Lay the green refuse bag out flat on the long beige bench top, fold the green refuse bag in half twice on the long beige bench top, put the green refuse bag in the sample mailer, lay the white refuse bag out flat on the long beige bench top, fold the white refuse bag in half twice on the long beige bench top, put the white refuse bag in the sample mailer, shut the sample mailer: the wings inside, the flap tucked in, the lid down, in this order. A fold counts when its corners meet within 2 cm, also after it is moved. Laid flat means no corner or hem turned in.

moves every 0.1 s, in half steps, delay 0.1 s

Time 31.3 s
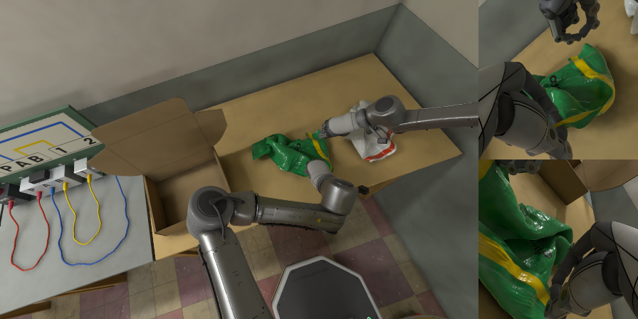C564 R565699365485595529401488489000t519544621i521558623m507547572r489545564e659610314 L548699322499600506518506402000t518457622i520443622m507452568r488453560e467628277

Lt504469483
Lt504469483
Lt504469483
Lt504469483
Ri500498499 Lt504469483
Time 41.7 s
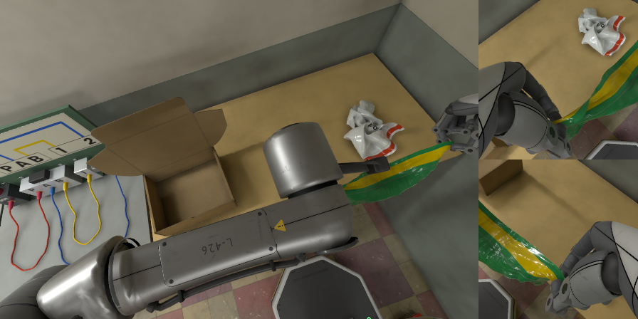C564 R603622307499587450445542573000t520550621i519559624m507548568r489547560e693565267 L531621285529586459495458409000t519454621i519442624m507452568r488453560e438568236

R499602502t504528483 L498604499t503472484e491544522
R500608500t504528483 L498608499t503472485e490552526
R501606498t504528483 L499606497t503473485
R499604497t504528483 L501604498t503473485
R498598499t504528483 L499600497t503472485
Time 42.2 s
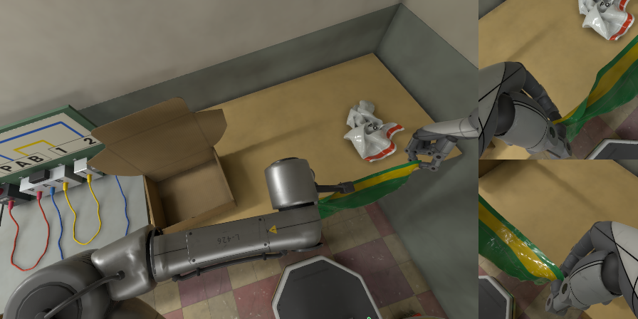C564 R603649308500586449446543572000t520550621i519559624m507548568r489547560e692569273 L531649286529586458495457410000t519454621i519442624m507452568r488453560e436580242

R498580499t504528483e492528533 L499582497t503472485
R499556497t504528483 L499556497t503472485
R501528498t504528483 L501526498t503473484
Rt504528483 Lt503473484
Rt504528483 Lt503473485
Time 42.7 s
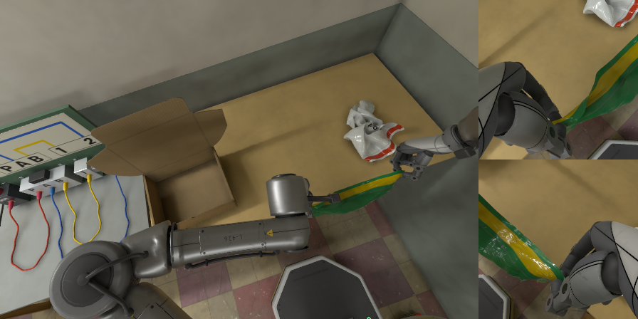C564 R602665308500586449445543572000t520550621i519559624m507548568r489547560e690574279 L531665286529586458495458410000t519454621i519442624m507452568r488453560e435593247

Rt504528483 Lt503472485
Rt504528483 Lt503472485
Rt504528483 Lt503473485
R498498499t504528483 L498500499t503473484
R498498499t504528483 L498500499t503473485
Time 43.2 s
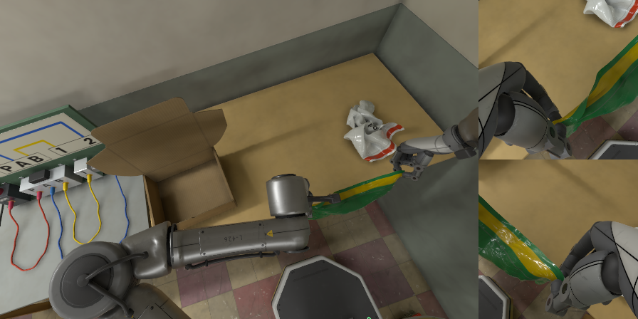C564 R602665308500586449446542572000t520550621i519559624m507548568r489547560e690575279 L531665286529586458495458409000t519454621i519442624m507452568r488453560e435593247

Rt504528483 Lt503472485
Rt504528483 Lt503472485
Rt504528483 Lt503473485
Rt504528483 L499498497t503473484
Rt504528483 Lt503473485
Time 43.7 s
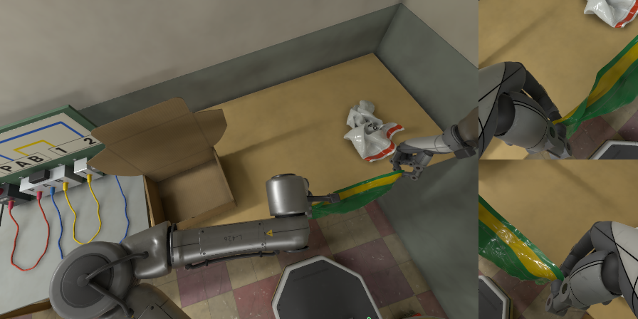C564 R602665308500586449446542572000t520550621i519559624m507548568r489547560e690574280 L531665287529586458495458409000t519454621i519442624m507452568r488453560e435593247

Rt504528483 Lt503472485
Rt504528483 Lt503472485
Rt504528483 Lt503473485
Rt504528483 Lt503473484
Rt504528483 Lt503473485
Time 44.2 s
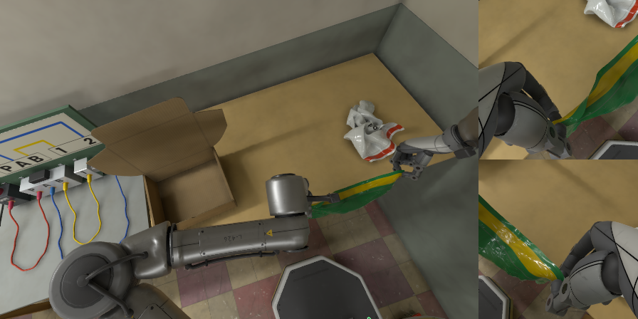C564 R602665308500586449446542572000t520550621i519559624m507548568r489547560e690574280 L531665287529586458495458409000t519454621i519442624m507452568r488453560e435593247

Rt504528483 Lt503472485
Rt504528483 Lt503472485
Rt504528483 Lt503473485 B507499500
Rt504528483 Lt503473484 B518498500
Rt504528483 Lt503473485 B531497500
Rt504528483 Lt503472485 B539496501
Rt504528483 Lt503472485 B541496501
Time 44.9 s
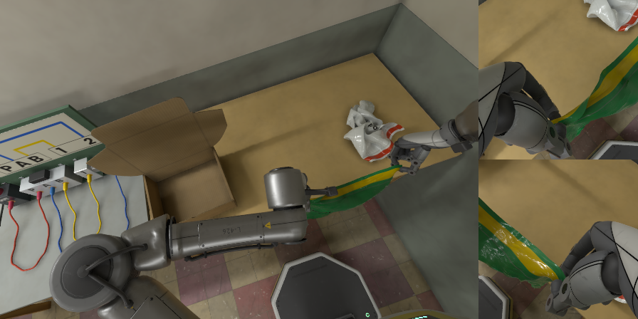C564 R601665314499587450446542573000t520550621i519559624m507548568r489547560e688574287 L530665292529587459495458409000t519454621i519442624m507452568r488453560e433593253

Rt504528483 Lt503473485 B537496500
Rt504528483 Lt503473484 B528497500
Rt504528483 Lt503473485 B514498500
Rt504528483 Lt503472485
R501496490t504528483 Lt503472485
